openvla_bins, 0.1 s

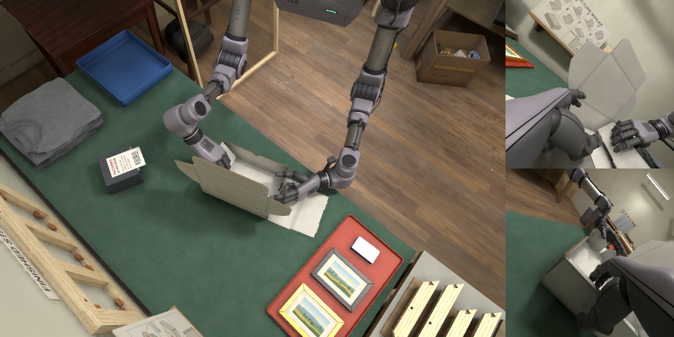R -132 -8 1112, -4 63 78, 93 31 -20, 49, tips 15 20 125, 24 85 125, 5 82 126, -13 76 122, -34 74 110. L 82 35 1057, -92 -31 25, 40 -77 51, 81, tips 20 -32 124, 29 -130 110, 5 -126 119, -11 -32 68, -26 -31 62. Base. Camera 1047, 3 -43 -90

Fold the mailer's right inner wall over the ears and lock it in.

126 130 129 124 121 131 117 128 129 128 128 128 128 128 128 128 128 128 128 128 127 128 128 128 128 128 128 128 229 128 128 128 128 128 128 128 128 128 128 128 128 128 128 128 128 128 128
